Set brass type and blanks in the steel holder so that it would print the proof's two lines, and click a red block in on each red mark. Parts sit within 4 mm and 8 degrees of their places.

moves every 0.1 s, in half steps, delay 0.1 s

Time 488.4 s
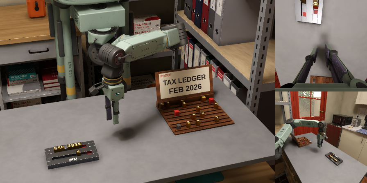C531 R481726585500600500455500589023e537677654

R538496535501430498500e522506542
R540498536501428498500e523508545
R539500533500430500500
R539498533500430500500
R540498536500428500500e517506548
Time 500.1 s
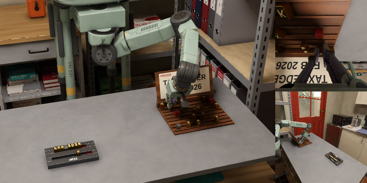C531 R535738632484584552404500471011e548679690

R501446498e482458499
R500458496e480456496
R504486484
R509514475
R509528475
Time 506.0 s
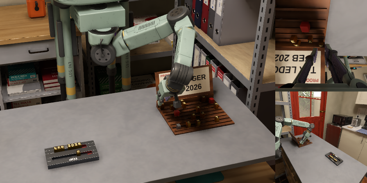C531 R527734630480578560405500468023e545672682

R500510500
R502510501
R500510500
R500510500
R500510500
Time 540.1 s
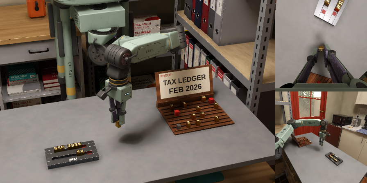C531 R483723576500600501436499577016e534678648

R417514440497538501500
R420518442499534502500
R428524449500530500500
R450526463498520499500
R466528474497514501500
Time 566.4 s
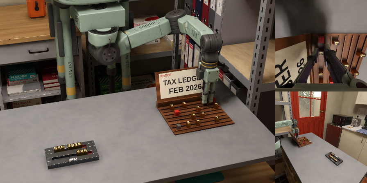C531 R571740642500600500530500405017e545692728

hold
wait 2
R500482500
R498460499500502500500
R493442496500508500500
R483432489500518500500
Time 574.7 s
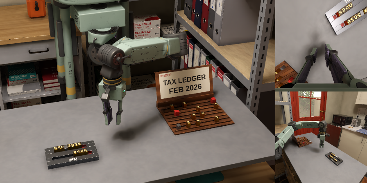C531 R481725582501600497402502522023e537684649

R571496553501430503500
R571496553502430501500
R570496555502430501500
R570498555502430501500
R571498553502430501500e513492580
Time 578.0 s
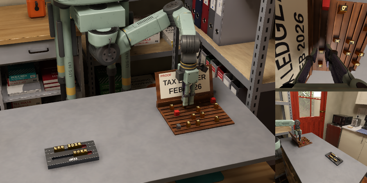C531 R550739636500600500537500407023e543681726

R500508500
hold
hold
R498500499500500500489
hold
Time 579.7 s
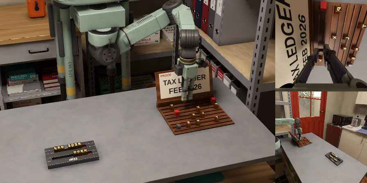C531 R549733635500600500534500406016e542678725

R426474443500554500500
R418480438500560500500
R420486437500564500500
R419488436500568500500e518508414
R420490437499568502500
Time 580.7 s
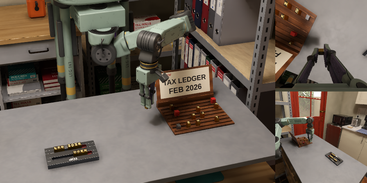C531 R509722604501600500428501431016e547677684

R431498448500566500500
R432500446500568500500
R430500445499568502500
R429500447499568502500
R429500447498568499500
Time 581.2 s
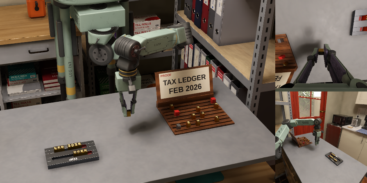C531 R490722590500600501401500486016e542680661

R430502445498568499500
R426504443499568502500
R425506442499568502500
R423506441497568501500
R421508440497568501500
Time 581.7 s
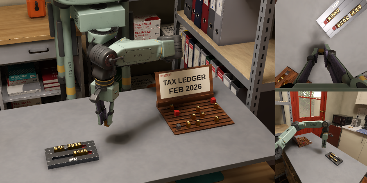C531 R471723575500600501412499548016e530683639

R419512439500566500500e429506433
R419516436500564500500e422496438
R425518442497554501500e430498450
R436520451497544501500
R456522464497532501500
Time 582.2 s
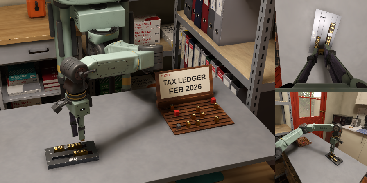C531 R450726559500600501454499589016e511685621

R470524476497522501500
R486522488497512501500
R496518495500506500500
R500510500
hold
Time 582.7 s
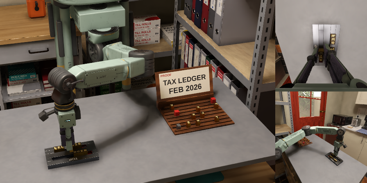C531 R442732553500600500471500596016e504688616

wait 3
R500500500
hold
hold
R500502500
R500504500496500500500
R499508502494500499500
R499510502494500499500
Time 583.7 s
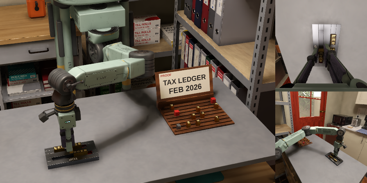C531 R442733553500600500471500596016e505688617

R501510503494500499500
R501510503494500499500
R499510502
R500510500498500499500
R500510500
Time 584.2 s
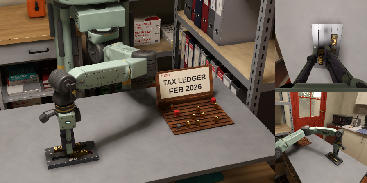C531 R442736553502600494471506596016e507689618

R500510500
R500510500
R500512500504500500500
R500510500506500501500
R500508500
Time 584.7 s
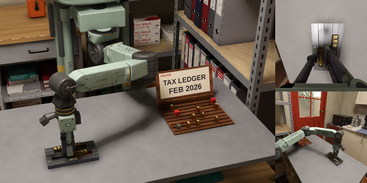C531 R442739553502600494471506596016e507690617

R502504501503500502500
R502502501
hold
hold
R499502502500502500510
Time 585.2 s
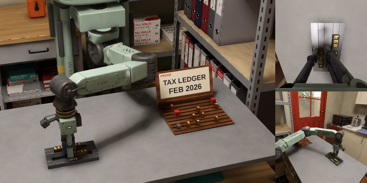C531 R443740553501600497471503596016e507691617

R499502502500502500507
R500500500500500500500
hold
hold
hold
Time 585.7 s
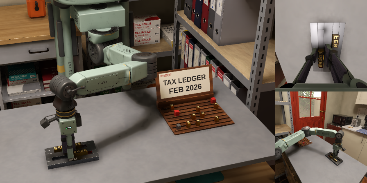C531 R443740553501600497471503596023e507691617

R500482500500498500500
R505466503500494500500
R524458514500484500500
R550462525500470500500
R573466538501456503500
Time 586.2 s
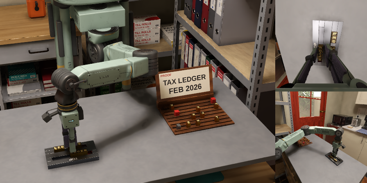C531 R446733555501600497464504593023e508688618

R589472545501446503500
R595478548501440503500
R598484550502434501500
R594488550502432501500
R594488550502428501500
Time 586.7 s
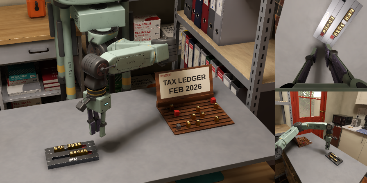C531 R470727567501600497421503561023e526683634

R590490548502430501500
R591492546501428503500
R589494545501428503500
R588496544502430501500e534492571
R585496545502430501500
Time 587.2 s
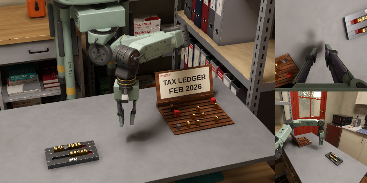C531 R494725580500600497400500499023e539679656

R583498544502430501500
R586498543502428501500
R586498543502428501500
R585500545502430501500
R587502546502430501500
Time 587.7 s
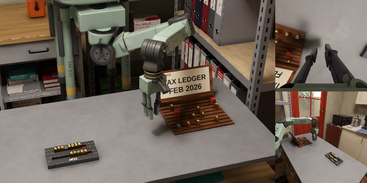C531 R516724592500600498421499439023e545676675

R588502547502430501500
R591502546502430501500e504498562
R593504547500432500500e511522554
R598508550501430498500e511526554
R594512550503436499500
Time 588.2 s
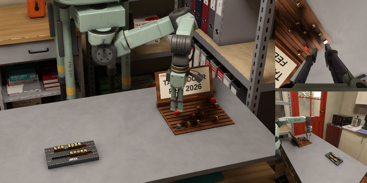C531 R541725605500600499474499403023e547676693

R596514549502438501500
R588518547500446500500
R576524540501454498500
R552530526501468498500
R529532514501480498500
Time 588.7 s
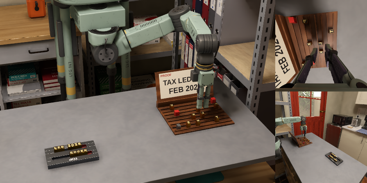C531 R563730617500600500525500403023e548679704

R511528504
R503522502500498500500
R500512500
hold
hold
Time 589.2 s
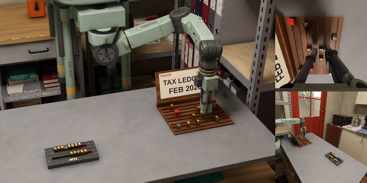C531 R566736618500600500530500405023e548681706

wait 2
R500502500
R500506500
R500510500
R500510500
R500510500
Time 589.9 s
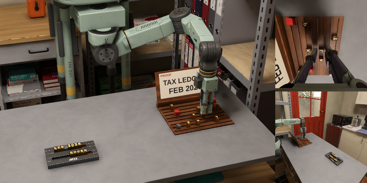C531 R566737618500600500530500405023e549682706

R500510500
R500510500
R500510500
R500510500
R500508500
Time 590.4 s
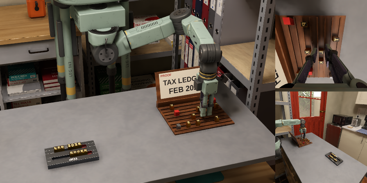C531 R566740618500600500530500405023e549683706

hold
hold
R500500500500500500489
hold
hold
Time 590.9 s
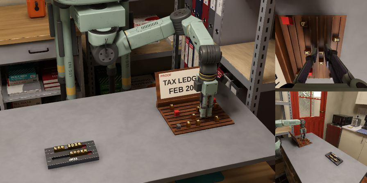C531 R566740618500600500530500405019e549683706

hold
hold
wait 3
R500482500
R500464500
R492452498500504500500
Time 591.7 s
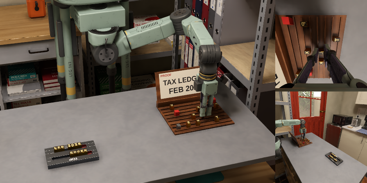C531 R566739618500600500530500405016e549683706

R482450492500512500500
R460456478500526500500
R434464466500538500500
R419474457501548498500e502496460
R407480453500558500500
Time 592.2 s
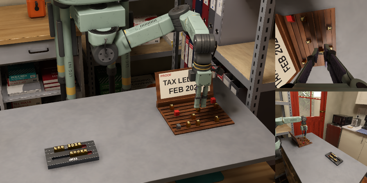C531 R558727613500600500513500401016e547678703

R405486449502564501500
R406488450502564501500
R405490452499566502500
R405492452499568502500
R412494453500568500500
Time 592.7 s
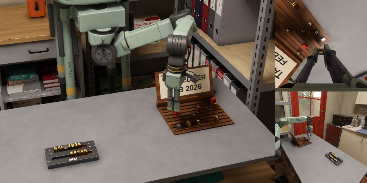C531 R535724602501600501462501407016e548678688

R412494453500570500500
R414496457499568502500
R414496457499568502500
R415498455500570500500
R415500455500570500500
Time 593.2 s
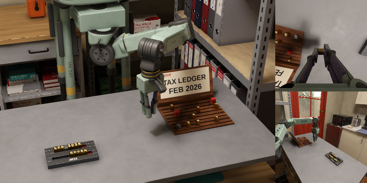C531 R510722589500600500412500453016e545679670

R416500458500568500500
R417500456499568502500
R415502455499568502500
R412504453500570500500
R409504454500570500500
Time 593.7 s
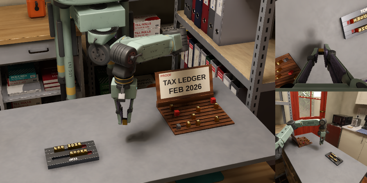C531 R489722578500600500400500509016e536681649

R409504454499568502500
R409506454499566502500
R408508451499566502500
R406512450498562499500
R407516453497560501500
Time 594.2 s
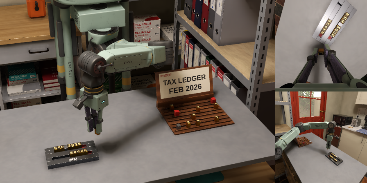C531 R465723565500600501425499566016e521684629

R416518458497550501500
R429520463499540502500
R447522473500532500500
R467526482500522500500
R484524491497512501500
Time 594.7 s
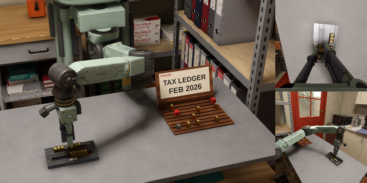C531 R443728554500600501463499593016e503688616

R495518497
R498508499500502500500
R500502500
R500500500500500500500
hold
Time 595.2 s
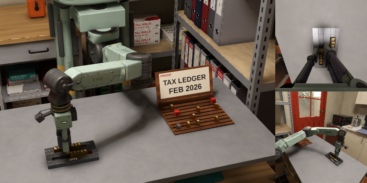C531 R439733552501600500472500596016e501690615

hold
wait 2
R499502502
R499504502497500498500e504508500
R499508502494500499500
R502510501494500499500
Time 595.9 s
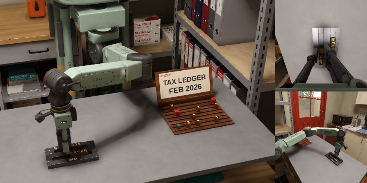C531 R439733552501600499471501596016e502690615

R502510501494500499500
R499510502494500499500
R499510502
R500510500498500499500
R500510500
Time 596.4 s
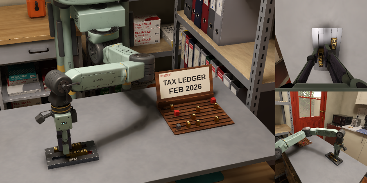C531 R439736553502600494471506596016e504692616

R500510500
R500510500
R500510500503500502500
R500510500506500501500
R500508500
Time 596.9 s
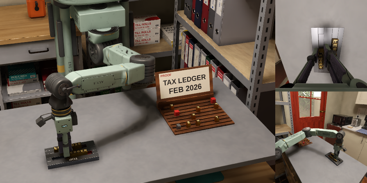C531 R440739552501600495471505596016e505693615

R500506500502500501500
R502502501502500501500
hold
hold
R500502500500500500510
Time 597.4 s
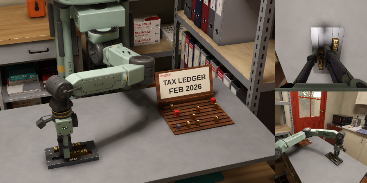C531 R440740552501600497471504596016e504694615

R500502500500500500507
R500500500
hold
hold
hold
R502482501500498500500
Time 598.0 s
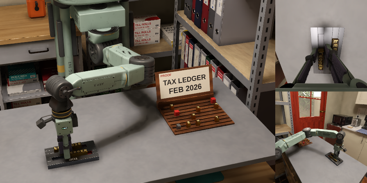C531 R440740552501600497471504596023e504694615

R505464503500492500500
R525454512500478500500
R552460522502460501500
R574466532501444503500
R586472539501434503500
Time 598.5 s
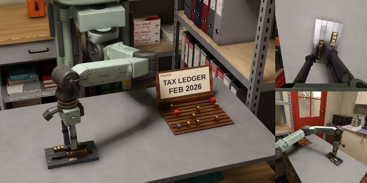C531 R447731556501600497451503587023e508689618

R586478539501430503500
R584484538501428503500
R578490537502430501500
R579490535502428501500
R575492535502428501500
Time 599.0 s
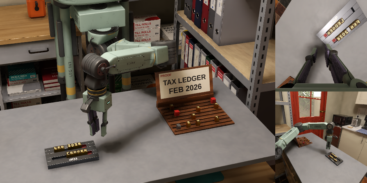C531 R468726565501600497411502546023e525685633

R576494533502426501500
R569494532502428501500
R570496530502430501500e533492555
R572498531501428503500e532494557
R572498531500428500500e530492558
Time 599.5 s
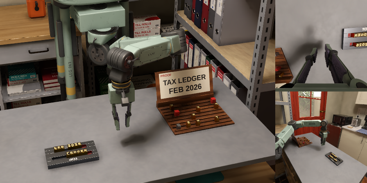C531 R487724574501600498402500481023e536681648

R571498533500430500500e525488557
R571498533502430501500
R573500534502430501500
R577502534502428501500
R577504534502428501500
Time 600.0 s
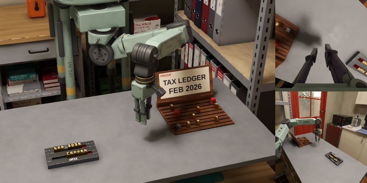C531 R509724584500600499440499420023e543678665

R579506535500428500500
R584510538500428500500
R584512538502432501500
R584518538502436501500
R575524535501444498500
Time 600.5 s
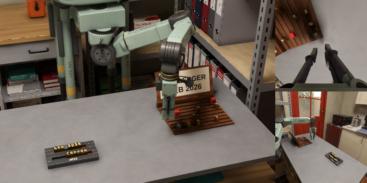C531 R531727593499600500502500400023e546676681

R553532525501458498500
R529534514500474500500
R513532505500488500500
R505522503
R500510500
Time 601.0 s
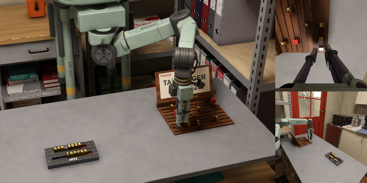C531 R541735598500600500529500404023e548677688

hold
hold
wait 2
R500504500500498500500
R500506500
R500510500500498500500
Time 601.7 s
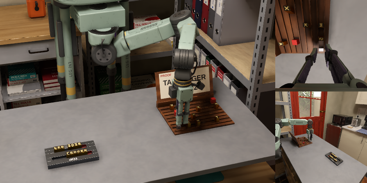C531 R541736598500600500530500405023e548678688

R500510500e504510497
R500510500
R500508500
R500508500
R500510500
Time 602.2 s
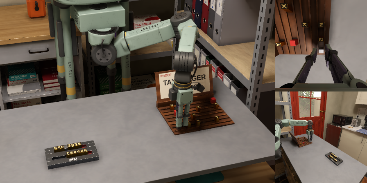C531 R541738598500600500530500405023e548680688

R500510500
R500510500
R500508500
R500506500
R500504500
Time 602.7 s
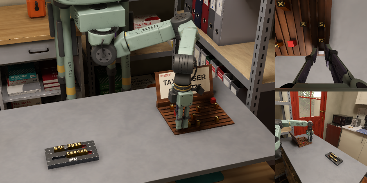C531 R541741598500600500530500405023e549681688

hold
hold
R500500500500500500489
hold
hold
